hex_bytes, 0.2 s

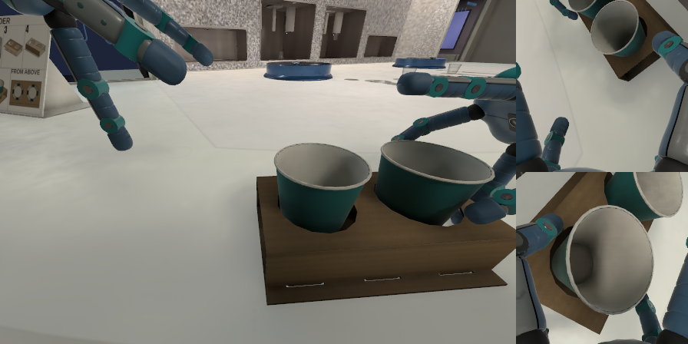R 164 102 162, -76 64 -7, -9 0 100, 85, tips 0 -49 123, 96 0 109, 0 49 123, -95 0 109. L -52 5 173, 76 64 7, 8 1 -100, 104, tips 0 59 123, 95 0 110, 0 -58 124, -96 0 109. Base. Head 0 31. Camera 1126, 0 52 85, 100 0 0

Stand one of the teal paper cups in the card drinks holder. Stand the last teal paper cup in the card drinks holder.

8898057388008008004E28007E18028038007F38008218028008008008008008008008008002AF800800800800800800800800800800800800800800800800800
